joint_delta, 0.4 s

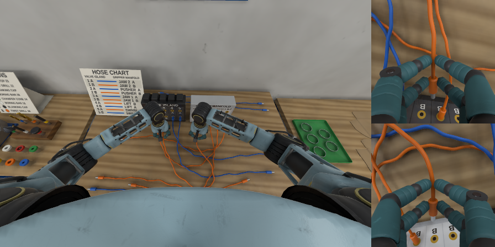R joints 40 23 -68 93 44 -89 -13, 418 -68 939, 1 -1 -100, 28 96 -1, 2, tips 19 -10 130, 19 9 130, -19 12 131, -19 -12 131. L joints 31 30 -56 97 41 -90 -30, 425 131 936, 1 0 -100, -16 99 0, 3, tips 19 9 131, 19 -9 131, -19 -13 132, -19 13 131. Torso joints 891. Base. Head 0 60. Camera 121 1 1575, 51 0 -86, 0 -100 0

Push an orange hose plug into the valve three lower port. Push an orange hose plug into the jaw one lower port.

R567415486284537579263498t500518490i500475485m500471483r500529484 L579428481309523558322497t500492497i500513494m500515494r500485494 B500500500
